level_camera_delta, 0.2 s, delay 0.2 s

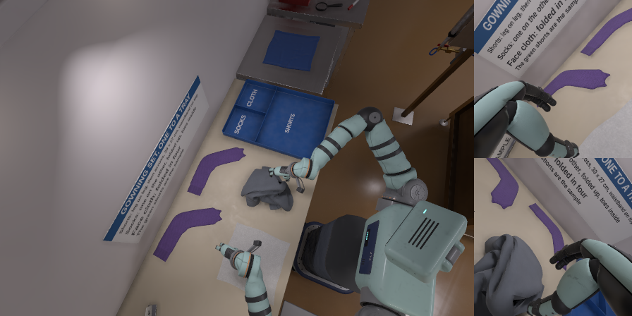R 99 1012 321, 0 100 0, -93 0 37, 61, tips 13 3 104, 18 77 106, 4 77 105. L -121 989 9, 0 100 0, 93 0 -37, 61, tips 13 -3 104, 18 -76 106, 4 -76 105. Base. Camera 1213, -9 92 39, 100 10 0

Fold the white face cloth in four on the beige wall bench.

R500500500500500500501t500500500i500499499m500500500 L471536445500500500481t500491500i500508500m500510500 B500500500
